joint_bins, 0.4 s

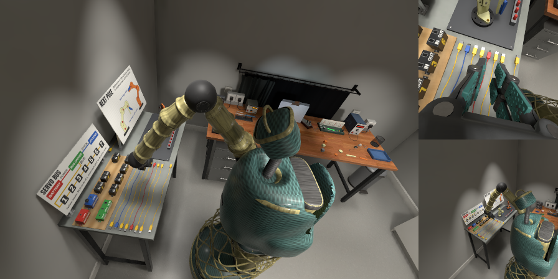R joints 147 -12 5 118 -38 -45 -43, 625 -247 149, -5 -57 -82, -100 9 0, 18. Torso joints 665. Base. Camera 407 504 1140, -11 -71 -70, -99 0 15

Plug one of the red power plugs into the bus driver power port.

128 128 128 128 128 128 128 42 128 128 128 126
